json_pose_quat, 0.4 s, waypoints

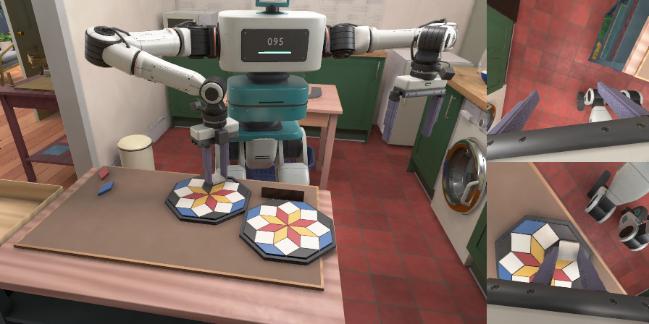R 335 -190 41, 0 0 -100, -49 87 0, 41. L 350 360 166, 0 0 -100, 20 -98 0, 128. Base. Camera 1180 -199 545, -88 9 -48, 10 100 1
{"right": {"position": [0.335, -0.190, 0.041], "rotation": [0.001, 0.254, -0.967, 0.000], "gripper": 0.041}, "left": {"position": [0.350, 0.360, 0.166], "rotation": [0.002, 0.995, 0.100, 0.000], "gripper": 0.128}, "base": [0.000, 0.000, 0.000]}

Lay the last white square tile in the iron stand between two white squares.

{"right": {"position": [0.335, -0.190, 0.033], "gripper": 0.036}}
